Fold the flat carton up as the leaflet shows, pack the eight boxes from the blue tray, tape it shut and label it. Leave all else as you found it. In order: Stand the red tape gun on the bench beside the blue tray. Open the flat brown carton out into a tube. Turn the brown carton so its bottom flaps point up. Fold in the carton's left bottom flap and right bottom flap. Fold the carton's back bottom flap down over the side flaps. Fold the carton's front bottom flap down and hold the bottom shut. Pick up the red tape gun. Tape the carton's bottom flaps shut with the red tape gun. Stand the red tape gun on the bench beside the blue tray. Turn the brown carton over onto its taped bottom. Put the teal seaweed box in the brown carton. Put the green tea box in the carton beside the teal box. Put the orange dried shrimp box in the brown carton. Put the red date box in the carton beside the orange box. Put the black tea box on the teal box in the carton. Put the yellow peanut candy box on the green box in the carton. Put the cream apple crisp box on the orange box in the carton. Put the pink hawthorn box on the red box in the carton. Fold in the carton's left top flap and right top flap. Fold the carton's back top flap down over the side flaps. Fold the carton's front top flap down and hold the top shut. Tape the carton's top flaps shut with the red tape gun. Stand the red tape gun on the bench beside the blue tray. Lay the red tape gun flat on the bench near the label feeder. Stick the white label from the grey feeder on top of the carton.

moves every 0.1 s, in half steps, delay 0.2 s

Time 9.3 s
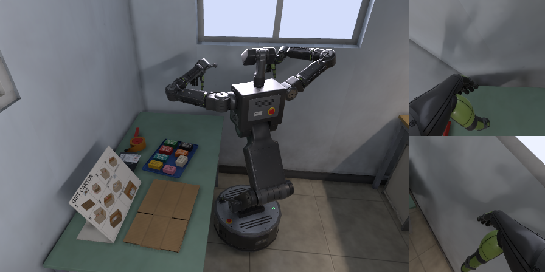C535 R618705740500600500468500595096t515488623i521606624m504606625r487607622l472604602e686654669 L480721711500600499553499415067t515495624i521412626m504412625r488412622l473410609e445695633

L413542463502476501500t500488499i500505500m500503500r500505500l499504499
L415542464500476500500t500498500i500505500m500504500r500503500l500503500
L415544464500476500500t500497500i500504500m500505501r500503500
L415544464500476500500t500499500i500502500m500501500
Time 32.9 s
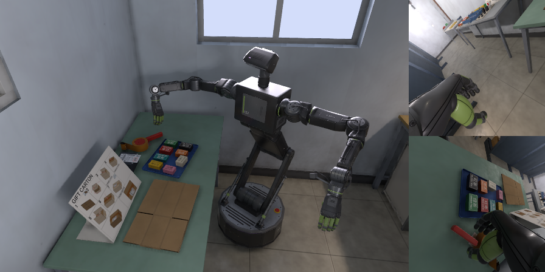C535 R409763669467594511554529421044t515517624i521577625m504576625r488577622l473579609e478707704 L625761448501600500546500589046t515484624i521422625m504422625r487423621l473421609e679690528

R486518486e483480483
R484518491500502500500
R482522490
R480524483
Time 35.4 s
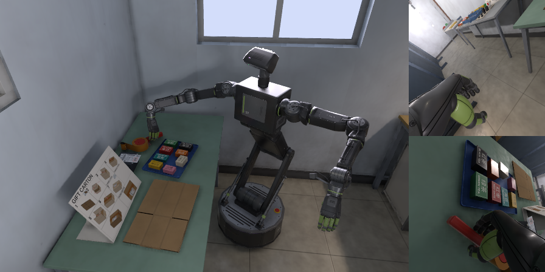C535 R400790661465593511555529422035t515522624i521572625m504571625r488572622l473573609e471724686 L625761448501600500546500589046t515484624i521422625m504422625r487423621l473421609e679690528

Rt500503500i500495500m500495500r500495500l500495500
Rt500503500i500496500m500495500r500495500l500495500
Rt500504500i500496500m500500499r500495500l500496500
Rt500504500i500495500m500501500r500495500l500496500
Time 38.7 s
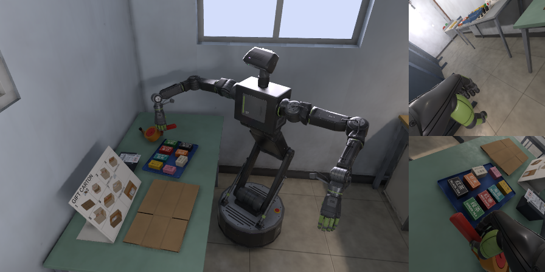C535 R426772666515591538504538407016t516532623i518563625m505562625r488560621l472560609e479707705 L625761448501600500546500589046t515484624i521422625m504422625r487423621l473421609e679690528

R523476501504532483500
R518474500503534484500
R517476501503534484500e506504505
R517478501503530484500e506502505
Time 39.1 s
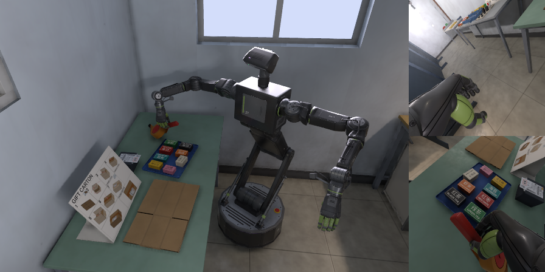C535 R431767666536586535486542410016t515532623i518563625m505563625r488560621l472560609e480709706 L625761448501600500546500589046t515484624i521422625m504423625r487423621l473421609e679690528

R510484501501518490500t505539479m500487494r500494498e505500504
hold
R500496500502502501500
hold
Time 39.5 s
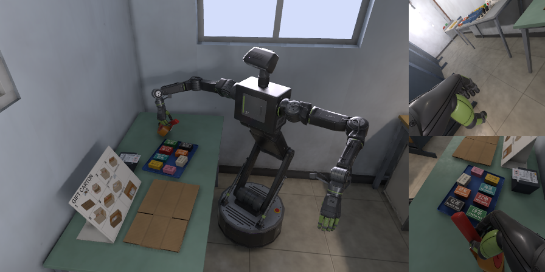C535 R435763666550582528475544414016t515533623i518564625m504562625r488559621l472560609e481709707 L625761448501600500546500589046t515484624i521422625m504422625r487423621l473421609e679690528

hold
R506488500500514494500
R511480499499528486500
R514478502499532483500
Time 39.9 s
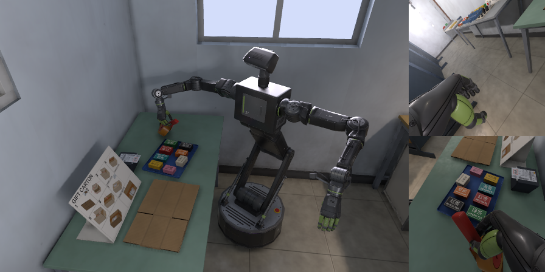C535 R435763666551582527473545415016t515533623i518564625m504562625r488558621l472560609e481710707 L625761448501600500546500589046t515484624i521422625m504423625r487423621l473421609e679690528

R513478503499532483500
R510480503499534483500
R510480503499534483500
R512480505497532482500t505539480m500486493
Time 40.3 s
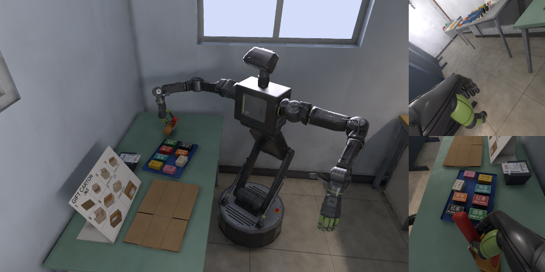C535 R438758666566574511459548422016t515533623i518564625m504563626r488558621l472560609e484713708 L625761448501600500546500589046t515484624i521422625m504422625r487423621l473421609e679690528

R510482506496532483500
R510484506496532483500
R510486506496532483500e521512512
R512486508496532483500
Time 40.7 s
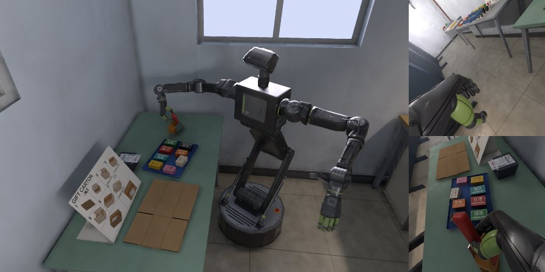C535 R441755666575565491447551432016t514533623i517563625m503563626r487558621l472560609e488718710 L625761448501600500546500589046t515484624i521422625m504423625r487423621l473421609e679690528

R512488508495532485500
R513492509493534484500
R515494510492534485500i502472487r501497499
R517494511492532485500
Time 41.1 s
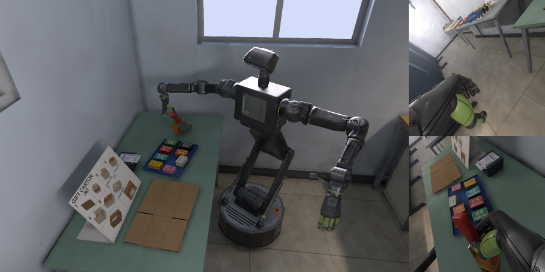C535 R443752667578555468438555444016t514532623i517563625m503563626r487558621l472560609e494723713 L625761448501600500546500589046t515484624i521422625m504423625r487423621l473421609e679690528

R517494511490532484500
R518498513489532485500i498474488
R521502515488532487500
R523502517488532487500e556526511
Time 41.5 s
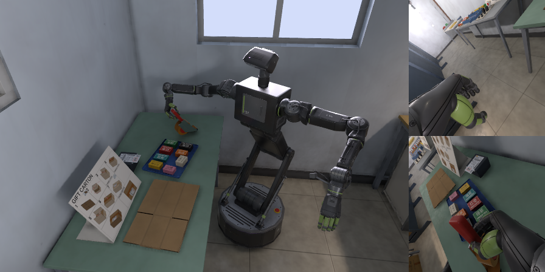C535 R447751669572543445432558456016t513532623i523562625m503563625r488561622l472560609e504730715 L625761448501600500546500589046t515484624i521422625m504423625r487423621l473421609e679690528

R524502515486532486500t508540479i497476489e560526509
R527504515486532486500e564528505
R528508516486532488500
R530510517486532488500t509540479i504474489m502486493
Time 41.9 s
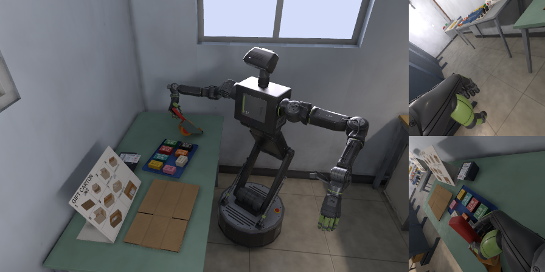C535 R451752672559530425428561467016t512532623i518562625m503563625r488560621l472560609e517736716 L625761448501600500546500589046t515484624i521422625m504422625r487423621l473421609e679690528

R533510517485532487500m502486493r500497500
R537512518483532489500
R538514517482534490500i498476489r500496499
R541518516484534491500r501493498
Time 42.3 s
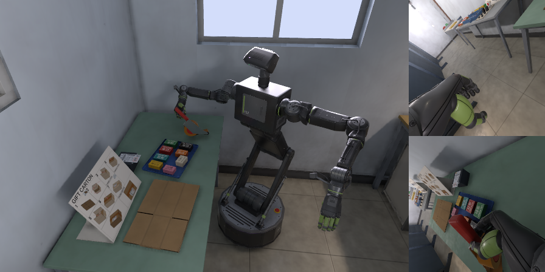C535 R458754675541516410426564478016t514531624i523561625m505562625r487560622l472560609e533743714 L625761448501600500546500589046t515484624i521422625m504423625r487423621l473421609e679690528

R544520519482532493500
R544520519481532492500
R541520516482530493500t507541478i504475488r501497499
R526512509490518494500
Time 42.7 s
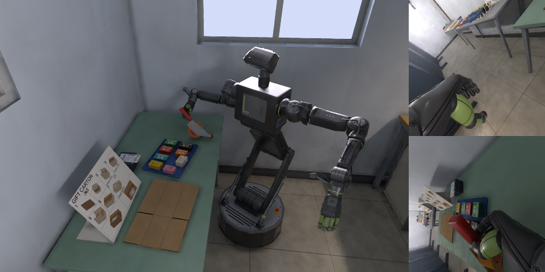C535 R467758679517503401425565489016t515531624i516561625m504562625r487558621l472560609e552749706 L625761448500600500546500589046t515484624i521422625m504423625r487423621l473421609e679690528

hold
R496498499498500499500i498476489m500487493r500497499
hold
Ri496478490
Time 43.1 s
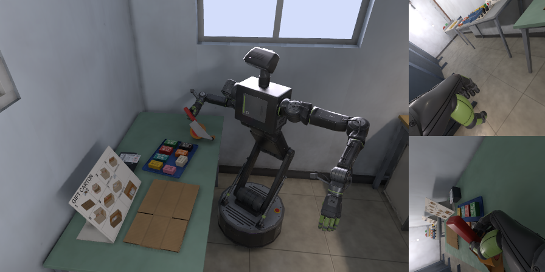C535 R471760680505496400426567494016t515531624i523561625m505562625r488560621l472560609e558750703 L625761448500600500546500589046t515484624i521422625m504423625r487423621l473421609e679690528

hold
R498500499
R497500497i504475489
hold
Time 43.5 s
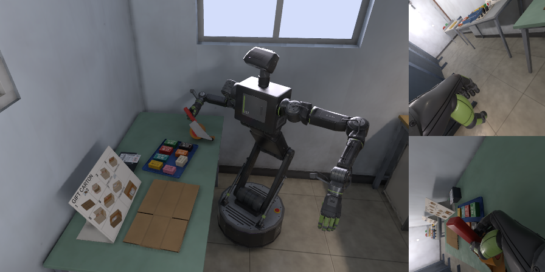C535 R471760680505496400425566494016t514531624i515561625m503562624r487560620l472560609e558750703 L625761448500600500546500589046t515484624i521422625m504423625r487423621l473421609e679690528

hold
hold
R497498500500500500500t503523492i503486495m501493497r500499500
Rt500501500i499500500m500499500r500499500
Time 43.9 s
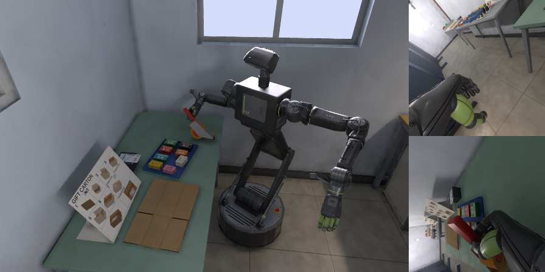C535 R471761680505496400425566494016t514531624i517561625m503562624r487560621l472560609e558750703 L625761448500600500546500589046t515484624i521422625m504423625r487423621l473421609e679690528

Rt500498500i499502500m500502500r500502500l500502500
Rt501497500i499505500m500504500r500504500l500505500
Rt501490499i500511500m500511500r500507500l500513500
R498500499t501482500i501521499m500519500r500520501l499517501
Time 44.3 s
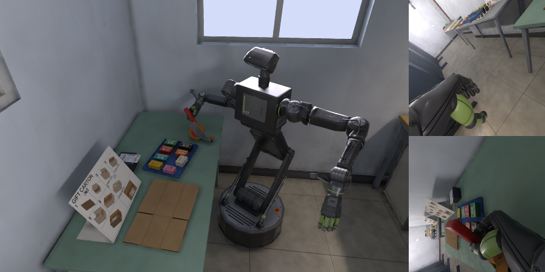C535 R471760680505497400425566494022t514528624i516565625m503565625r487562621l472562609e558750703 L625761448500600500546500589046t515484624i521422625m504422625r487423621l473421609e679690528

Rt501485500i502522499m501514500r501517501l499517501
Rt501492500i504511500m501508500l500512500
Ri504500500
Ri502495501
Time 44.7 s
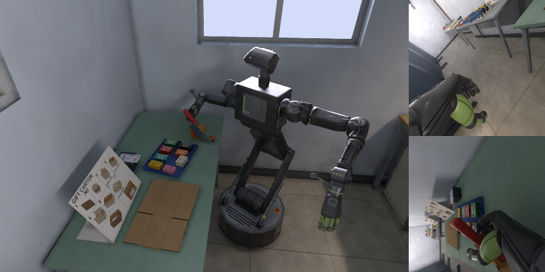C535 R471760680505496400425566494057t515512624i519586624m504581625r487581622l471581610e558750703 L625761448500600500546500589046t515484624i521422625m504422625r487423621l473421609e679690528

Rl501501500
hold
hold
hold
R498498512
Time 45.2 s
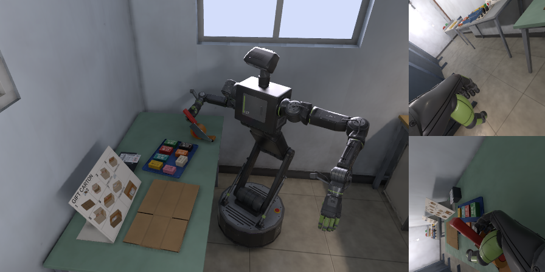C535 R471760680505496400425566494055t515512624i521582625m504581625r488581622l473584609e558750703 L625761448500600500546500589046t515484624i521422625m504423625r487423621l473421609e679690528

R496494533
R493492549
R493492554
R494492553
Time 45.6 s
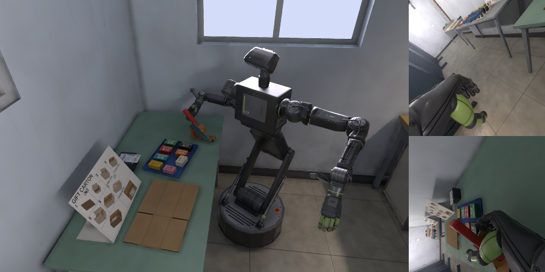C535 R470759686505496400425566494055t515512624i521581625m504581625r488581622l473584609e556748706 L625761448500600500546500589046t515484624i521422625m504422625r487423621l473421609e679690528

R493492552
R493494539
R496496517
hold
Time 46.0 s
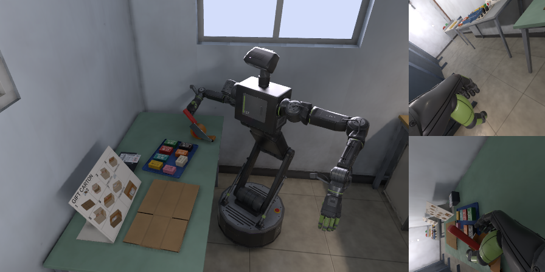C535 R470758697505496400425566493055t515512624i521581625m504581625r488581622l473584609e552745710 L625761448500600500546500589046t515484624i521422625m504423625r487423621l473421609e679690528

R498500499
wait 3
R497502500
hold
hold
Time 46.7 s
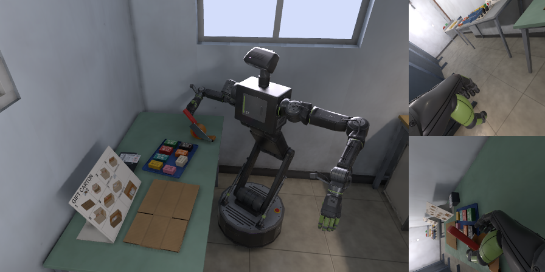C535 R470758697505496400425566494055t515512624i521581625m504581625r488581622l473584609e552745710 L625761448500600500546500589046t515484624i521422625m504423625r487423621l473421609e679690528

hold
B501502498
B504506492
B509513483
B515521474
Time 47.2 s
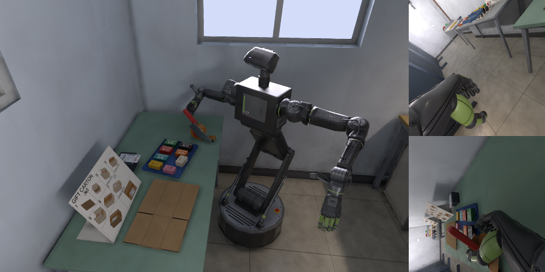C535 R470758698505496400425566494055t515512624i521581625m504581625r488581622l473584609e553745709 L625760448501600499547500588046t515484624i521422625m504423625r487423621l473421609e678690526

B520528465
B524534457
B529539450
B533543444
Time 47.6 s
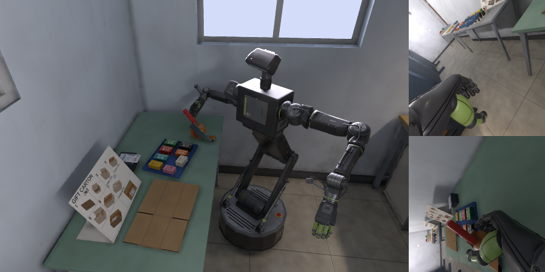C535 R480758696496496400425566500055t515512624i521581625m504581625r488581622l473584609e565745698 L611761433500600499554500584046t515484624i521422625m504423625r487423621l473421609e670691502

B535547439
B538550434
B540552431
B542554428
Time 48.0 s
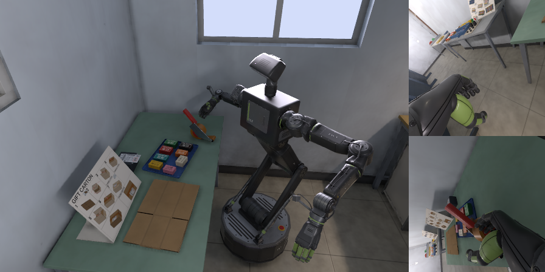C535 R498758688479496402426566514055t515512624i521581625m504581625r488581622l473584609e583745675 L582761407500600499568500573046t515484624i521422625m504423625r487423621l473421609e651690463

B543555427
B543555427
B542554429
B540553431
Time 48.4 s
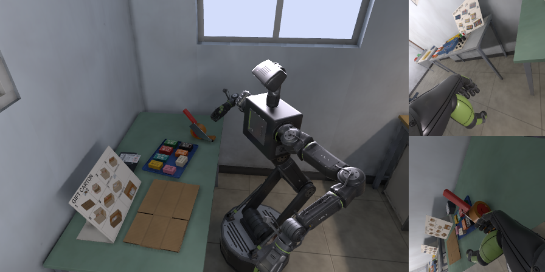C535 R519758675458496409431566529055t515512624i521581625m504581625r488581622l473584609e599745644 L539761382500600500583500556046t515484624i521422625m504422625r487423621l473421609e618690422

B538550435
B535546439
B531542445
B528538451
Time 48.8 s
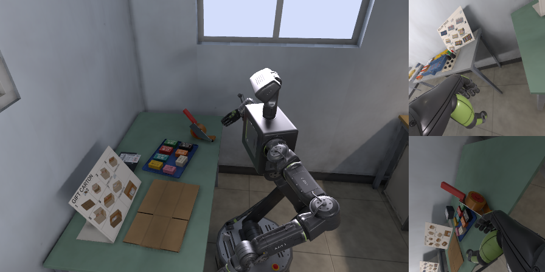C535 R535758659440496420439566543055t515512624i521581625m504581625r488581622l473584609e607745613 L495761368500600500592500538046t515484624i521422625m504422625r487423621l473421609e582690392

B524532459
B519526466
B513520474
B508513483
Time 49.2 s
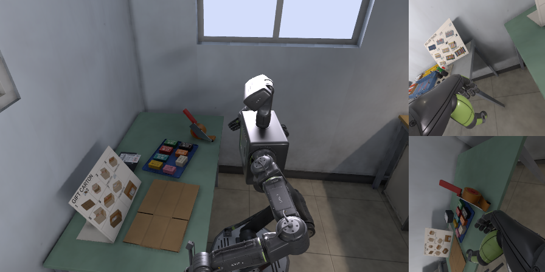C535 R544758646429496429445566551055t515512624i521581625m504581625r488581622l473584609e609745592 L463761364500600500597500525046t515484624i521422625m504422625r487423621l473421609e556690376

B504506493
hold
hold
hold
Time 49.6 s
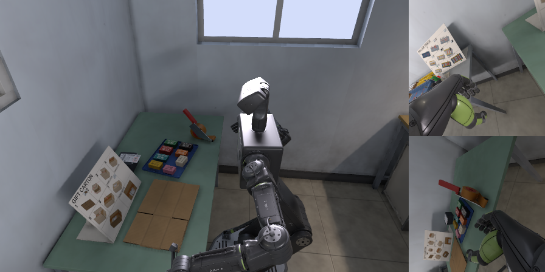C535 R547758642426496432448566554055t515512624i521581625m504581625r488581622l473584609e609745587 L453761363500600500598500520046t515484624i521422625m504422625r487423621l473421609e549690373

hold
hold
hold
hold
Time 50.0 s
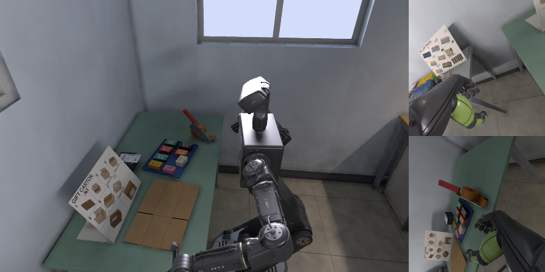C535 R547758642427496432447566553055t515512624i521581625m504581625r488581622l473584609e609745587 L454761364500600499598500521046t515484624i521422625m504422625r487423621l473421609e549690373

hold
R475468489513492498500t500497500i500503500m500503500r500504500l500503500 L494504529500502500500t500507501i500493500m500493500r500492501l500493500
R450440473525484495500 L487510555500506500500
R428450458531482495500r500503500 L483514564500506500500r500494500
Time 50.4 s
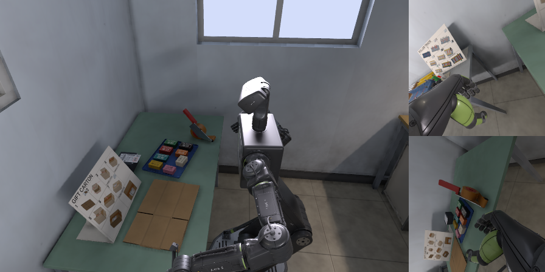C535 R547757642427497432447566554055t515512624i521582625m504582625r488581622l473584609e609744587 L454761364500600499598500521046t515484624i521422625m504422625r487423621l473420609e549690373

R416476450532482496500 L483514564500506500500
R413496445531482495500 L484512565500506500500
R414506443531482495500 L487512565500508500500
R416510442531482495500 L487512565500508500500
